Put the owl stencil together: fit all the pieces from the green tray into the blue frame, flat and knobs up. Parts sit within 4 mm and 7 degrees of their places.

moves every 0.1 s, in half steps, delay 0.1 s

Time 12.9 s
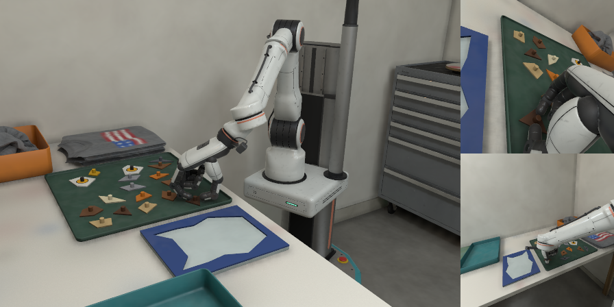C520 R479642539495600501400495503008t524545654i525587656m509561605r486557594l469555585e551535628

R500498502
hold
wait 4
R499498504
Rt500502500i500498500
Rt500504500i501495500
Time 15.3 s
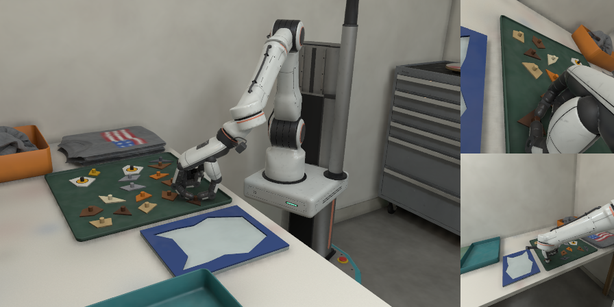C520 R479642539495600501400495503000t524551654i526580656m509562594r486558584l470558576e551535629

hold
R500492502
R500480500m500501499r500502499
R500468498498498501500
R499460496498494501500
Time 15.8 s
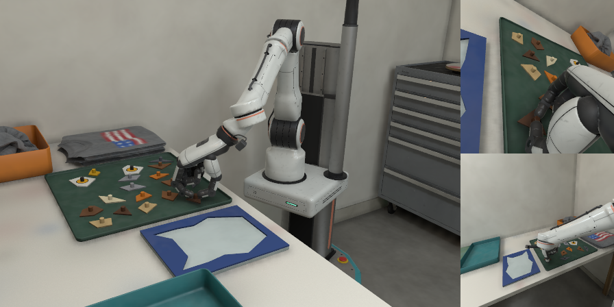C520 R479640539495600501400495503000t524551654i526580656m509563592r486559582l469558574e551534629

R495458488500484500500
R489462477500472500500
R486472466500456500500
R484486457500444500500
R481492450498440500500
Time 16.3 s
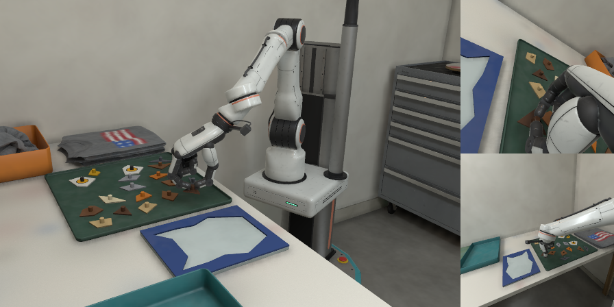C520 R476631532495600500403495476000t524551654i526580656m509564591r486560581l469558574e552534634

R481496450498440500500
R484498457496446501500
R487496462496454501500
R488496466496458499500
R487498468496460499500
